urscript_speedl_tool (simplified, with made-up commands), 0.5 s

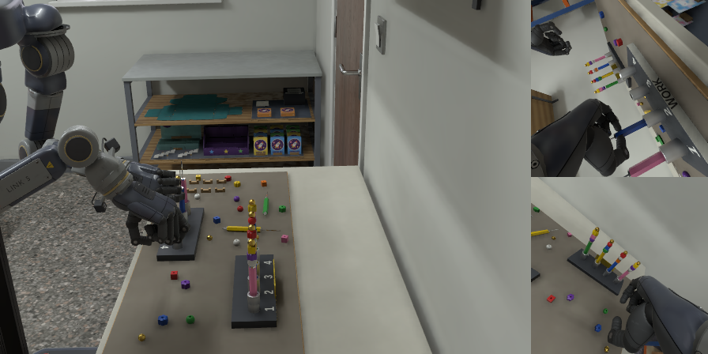R -209 542 952, 0 100 0, 100 0 1, 14, tips 17 26 106, 17 68 108, 7 44 74, -10 40 66, -21 39 59. L -212 589 1301, 85 30 44, -46 -1 89, 2, tips 18 -33 107, 19 -57 108, 6 -44 67, -10 -42 59, -21 -41 53. Base. Camera 1462, -1 39 92, 100 3 0

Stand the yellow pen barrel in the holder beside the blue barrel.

right: speedl(in_tool([0.000, 0.000, 0.000, 0.00, 0.00, 0.00]), a=5)
right: rq_move(217)
right: set_thumb([0.000, 0.000, 0.000])
right: set_index([0.000, 0.000, 0.000])
right: set_middle([0.000, 0.000, 0.000])
right: set_ring([0.000, 0.000, 0.000])
right: set_little([0.000, 0.000, 0.000])
left: speedl(in_tool([0.000, 0.000, 0.000, 0.00, 0.00, 0.00]), a=5)
left: rq_move(228)
left: set_thumb([0.000, 0.007, 0.000])
left: set_index([-0.002, -0.014, 0.000])
left: set_middle([0.000, 0.000, 0.014])
left: set_ring([0.000, 0.003, 0.012])
left: set_little([-0.001, 0.000, 0.006])
set_base([0.000, 0.000, 0.000])
